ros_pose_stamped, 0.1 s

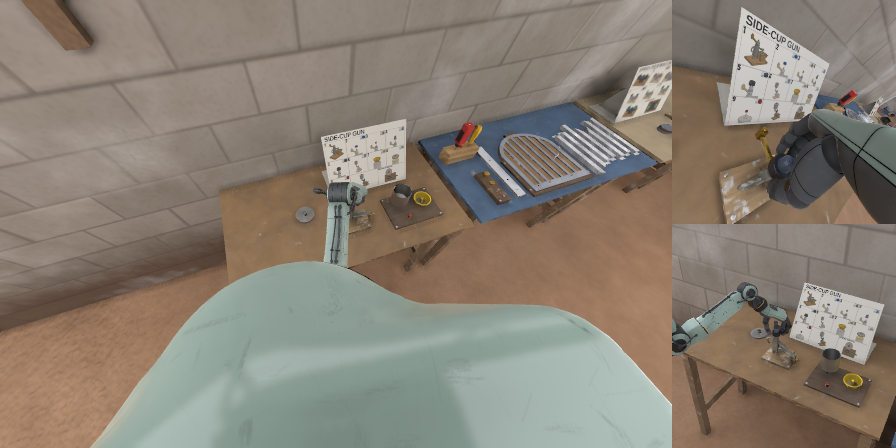R 565 -270 164, -1 0 -100, 62 -78 -1, 42, tips 21 26 148, 31 87 150, 8 86 150, -13 51 69. Base. Camera 92 -24 942, 46 -18 -87, -36 -93 0
pose: {position: {x: 0.5645, y: -0.2702, z: 0.1639}, orientation: {x: -0.944, y: -0.329, z: 0.006, w: 0.002}}
gripper: {position: 0.0416}
thumb: {thumb_x: 0.0206, thumb_y: 0.0257, thumb_z: 0.1482}
index: {index_x: 0.0314, index_y: 0.0866, index_z: 0.1501}
middle: {middle_x: 0.0081, middle_y: 0.0862, middle_z: 0.1500}
ring: {ring_x: -0.0133, ring_y: 0.0509, ring_z: 0.0693}
base: {forward: 0.0000, left: 0.0000, turn_left: 0.000}

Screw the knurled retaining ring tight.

pose: {position: {x: 0.5644, y: -0.2711, z: 0.1638}, orientation: {x: -0.890, y: -0.457, z: 0.000, w: 0.002}}
gripper: {position: 0.0411}
thumb: {thumb_x: 0.0197, thumb_y: 0.0266, thumb_z: 0.1480}
index: {index_x: 0.0304, index_y: 0.0866, index_z: 0.1501}
middle: {middle_x: 0.0081, middle_y: 0.0862, middle_z: 0.1503}
ring: {ring_x: -0.0132, ring_y: 0.0499, ring_z: 0.0753}
